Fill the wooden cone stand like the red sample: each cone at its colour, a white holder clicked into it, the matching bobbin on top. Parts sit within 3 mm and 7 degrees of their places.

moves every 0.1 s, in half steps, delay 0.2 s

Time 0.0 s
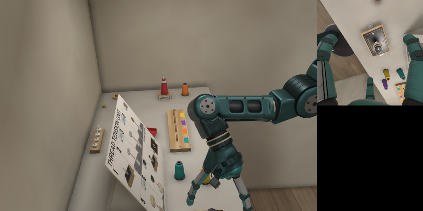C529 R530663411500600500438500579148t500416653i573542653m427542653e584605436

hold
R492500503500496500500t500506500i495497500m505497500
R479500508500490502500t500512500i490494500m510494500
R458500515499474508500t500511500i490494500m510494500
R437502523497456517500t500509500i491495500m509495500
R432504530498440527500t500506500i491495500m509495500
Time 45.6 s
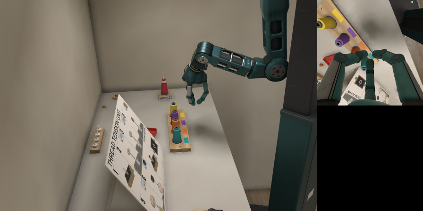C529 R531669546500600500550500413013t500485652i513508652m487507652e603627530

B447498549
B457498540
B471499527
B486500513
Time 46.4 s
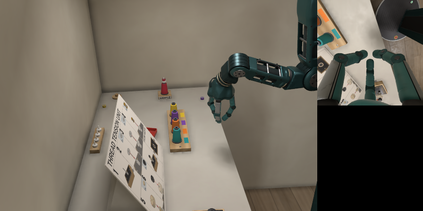C529 R545669519500600500563500423014t500485652i513508652m487507652e620627514

B506500563
B507500570
R500500498 B508500575
B508500576
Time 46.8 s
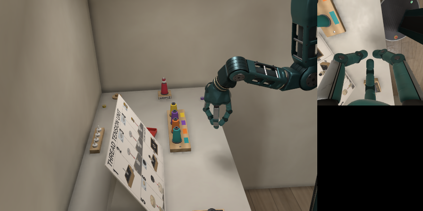C529 R541669505500600500577500436014t500485652i513508652m487507652e616627514

B508500574
B508500568
B507500560
B505500549
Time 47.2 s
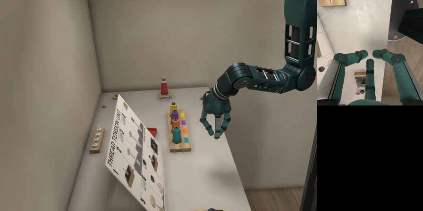C529 R538669489500600500589500454014t500485652i513508652m487507652e610627514

B503500535
B502500519
R500500502 B504500507
B513500507
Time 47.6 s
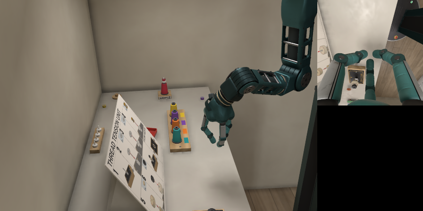C529 R539669482500600500592500462014t500485652i513508652m487507652e608627513

R498500502 B526500516
B539501527
B550502536
R489504498 B558502541
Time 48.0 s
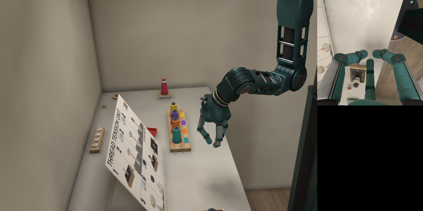C529 R531668480499600500594501465014t500485652i513508652m487507652e598627513

B563503543
B563503544
B562503542
B556502537
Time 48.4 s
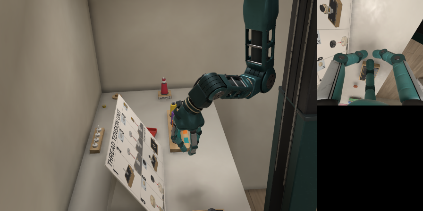C529 R505669469500600500598500479014t500485652i513508652m487507652e571627512

B548502532
B537501525
B524501516
R507498503 B510501506
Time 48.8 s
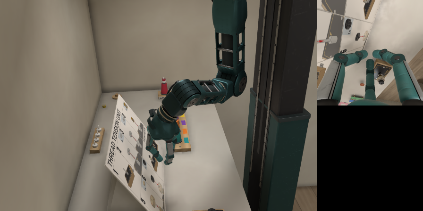C529 R490669461500600500599500487014t500485652i513508652m487507652e550627508

hold
hold
R504498501
hold
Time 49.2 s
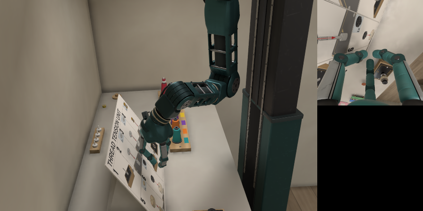C529 R489669460500600500599500488014t500485652i513508652m487507652e547627508

hold
hold
hold
hold
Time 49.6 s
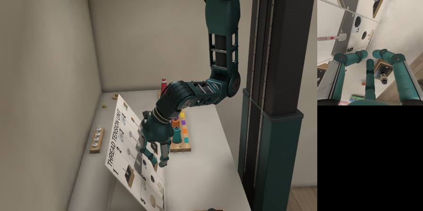C529 R489669460500600500599500488014t500485652i513508652m487507652e547627508

hold
hold
R492494512500506500500 B500500500
R484488525500512500500
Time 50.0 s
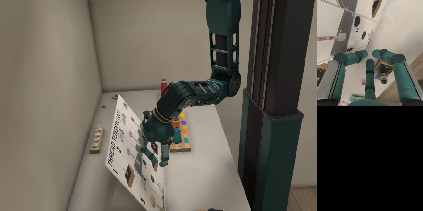C529 R489669460500600500599500487014t500485652i513508652m487507652e547627508

R473478547500518500500
R467468566500524500500
R461462584498528502500
R459464594498530502500
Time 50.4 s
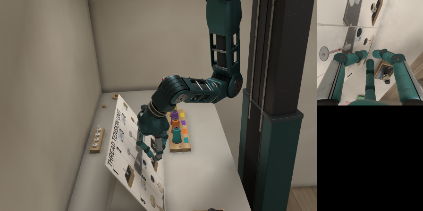C529 R483663471500600499596500473014t500485652i513508652m487507652e549627506

R464468601500530502500
R469470607500530502500
R476476610500530502500
R480482611500530502500
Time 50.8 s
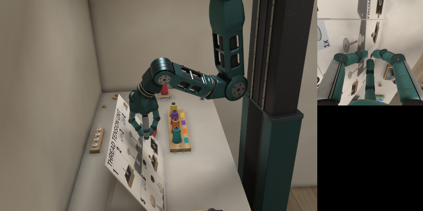C529 R477657490499600498589500455014t500485652i513508652m487507652e551627501

R484486612500528502500
R485488614500528502500
R485494614500524502500
R483500612500520502500
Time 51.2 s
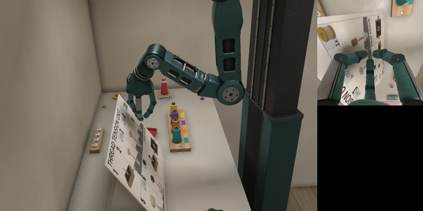C529 R474654514497600497578500437014t500485652i513508652m487507652e547627496

R478510611500516502500
R469520607498512502500
R453532595499506504500
R437544582
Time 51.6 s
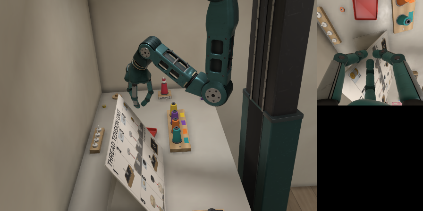C529 R469656537495600495570500428014t500485652i513508652m487507652e536628498

R423556562500498502500
R416562543501494504500
R410566529503494504500
R408566520503494504500
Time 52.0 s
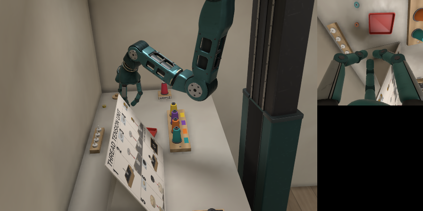C529 R452668552493600494571501429014t500485652i513508652m487507652e524626507

R405566514
R409566511501496504500
R414562506
R425554502500496502500
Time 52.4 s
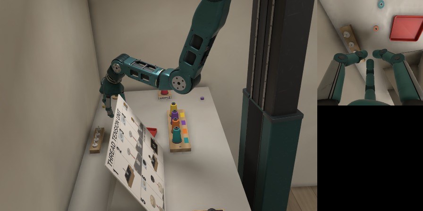C529 R433682555493600494573501431014t500485652i513508652m487507652e510621513

R445540499500496502500
R465526498501496504500
R483512497
R493504497
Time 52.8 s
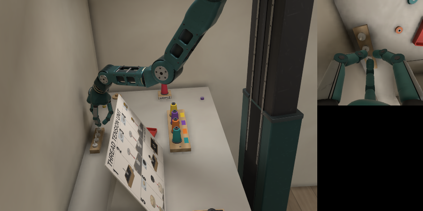C529 R423690556492599494574502433014t500485652i513508652m487507652e498614518

hold
R500500498
R498502498
R493508495
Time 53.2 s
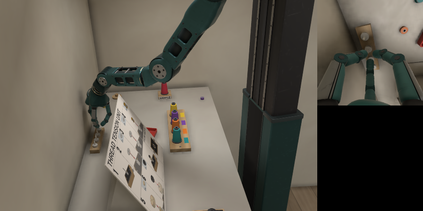C529 R423690556491599494574503433014t500485652i513508652m487507652e497614518

R489516494
R490526491
R491532493
R495528495
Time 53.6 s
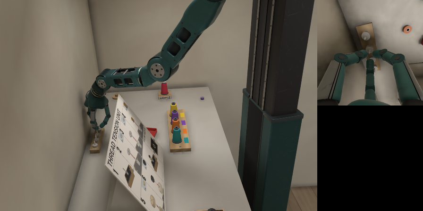C529 R421694554491599494574502433014t500485652i513508652m487507652e494612519

R496518499
hold
R500502500
hold
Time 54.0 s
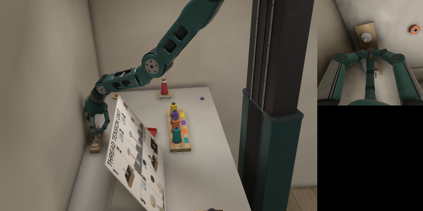C529 R420698554491599494575503433014t500485652i513508652m487507652e491609520

Rt500505500i496497500m504498500
R500502500
Rt500505500i495497500m504498500
Rt500505500i495497500m504498500
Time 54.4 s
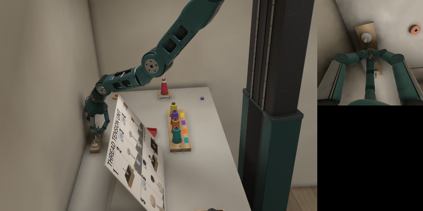C529 R420698554491599494574503433006t500489652i510506653m490506652e491609520

Rt500505500i495497500m504498500
Rt500499500i499500499m502499500
Rt500505496i492495494m507496495
Rt500511493i485491489m514492490
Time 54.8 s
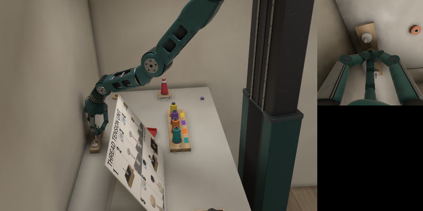C529 R420698554491599494574503433003t500490653i508505653m492505653e491609520

Rt500514493i483490489m516491489
Rt500510495i487492492m512493492
hold
hold
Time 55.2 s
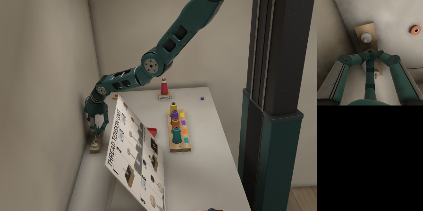C529 R420698554491599494574503433000t500492652i507504652m493504652e491609520

R500492500
R500484500
R500476500
R502470500500502500500
R518468499500508498500
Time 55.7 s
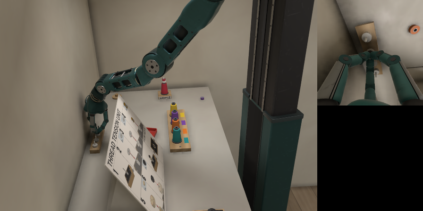C529 R420695554491599494574503433000t500492652i507504652m493504652e493611519

R536470500500516498500
R563468503499526496500t500511494i486492491
R584466504497532496500t500512493i484491490m515491490
R596464506497536494500t500513492i483489488m516490488
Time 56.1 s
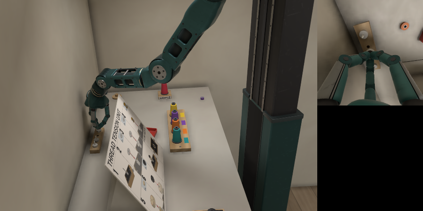C529 R428688554492600495567502425000t500492652i507504652m493504652e502617515

R598466506499536494500t500514492i482489488m517490488
R599466508499538494500
R601470507499538494500
R601474507501538494500
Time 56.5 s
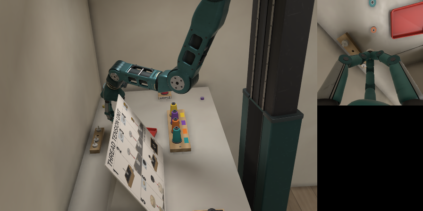C529 R448681555493600496545499411000t500492652i507504652m493504651e517624509

R601480507501538492500
R602486505501538492500
R604492501501536494500
R603494497501536494500
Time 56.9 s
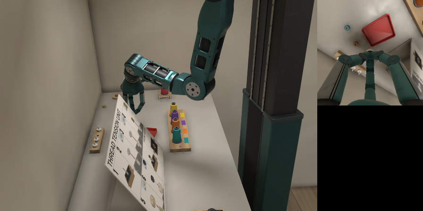C529 R470676557496600498518498402000t500492652i507504652m493504651e529627503

R601494495501538494500
R596494494501538494500
R590494493501538496500
R576496495501534496500
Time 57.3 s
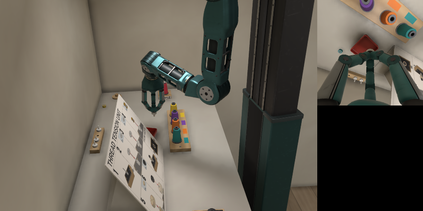C529 R488675556498600499494499400000t500492652i507504652m493504651e540628496

R560498496502528498500
R540500497500520498500t500512494i485490490m514491491
R524502498500514498500t500509495i488492492m511493493
R508500501t500510495i488492492m511493493
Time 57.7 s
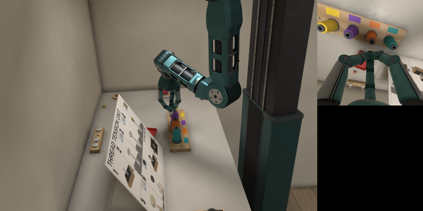C529 R504674554499600500471500404000t500492652i507504652m493504652e545627491

R502500500i488492492m512493493
Ri488492492
R500500500
hold
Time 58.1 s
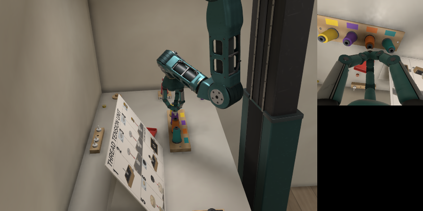C529 R506674554500600500468500405000t500492652i507504652m493504652e545627490

R500502502503500504500
R503504504505500507500
R502510502
R500514500503500504500
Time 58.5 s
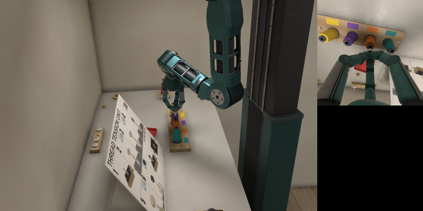C529 R506674555497600502468501405000t500492652i507504652m493504652e546627489

R500516498500500502500
R500518500
R500520500
R500518500
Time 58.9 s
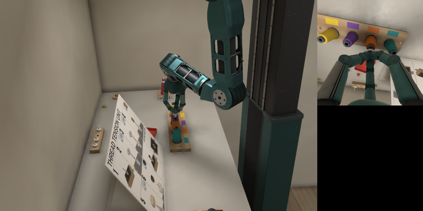C529 R506678555496600502468501405000t500492652i507504652m493504652e547627488

R500518500i488492492m512492492
R500522498t500512494i486491491m514491491
R500526498t500513492i485490489m515490489
R501528496t500514492i483489488m517489488
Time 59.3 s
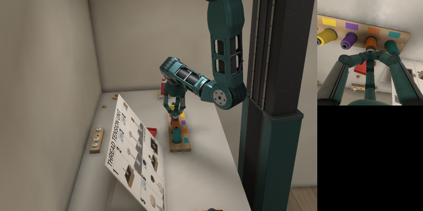C529 R506681555496600503468501405000t500492652i507504652m493504652e547627488

R501526496i483489489m517489488
Ri482489488
R500518498
hold
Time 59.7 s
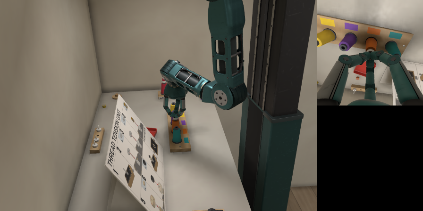C529 R506682555495600503468502405000t500493651i507504651m493504651e547627488

R500516498t500510495i486492492m513492492
R500508500t500503498i495497497m505497497
R500500500t500499500i501500500m499500500
R500500500t500499500
Rt500499500i501501500m499501500
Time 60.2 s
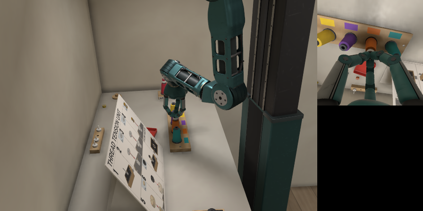C529 R506682555496600503468501405001t500491652i508504652m492504652e547627488

R502500500t500498500i501501500m498501500
Rt500496500i503502500m497502500
hold
Rt500498500
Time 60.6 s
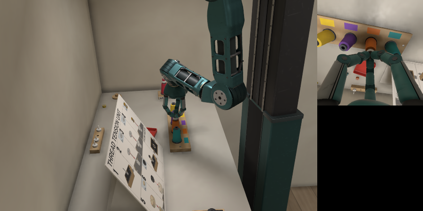C529 R506682555496600502468501405006t500489652i510506652m490506652e547627488

Rt500499500m499501500
Rt500499500i501501500m499501500
Rm498501501
Rt500499501i501501501
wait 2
R500496500
R500490500
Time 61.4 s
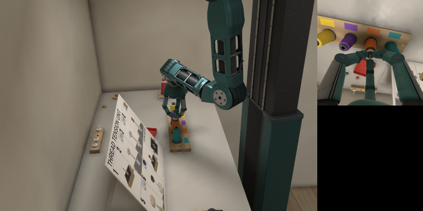C529 R506682555496600502468501405013t500485653i513508653m487508653e547627488

R500484500
R498482498
R484480499500498500500
R463480498500494500500
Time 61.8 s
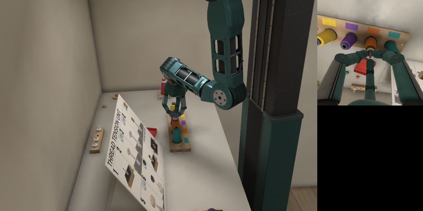C529 R506679555496600502468501405013t500485653i513508653m487508653e547627488

R437482497498488500500
R414484496498482500500
R398488495498478500500
R391494494496476503500
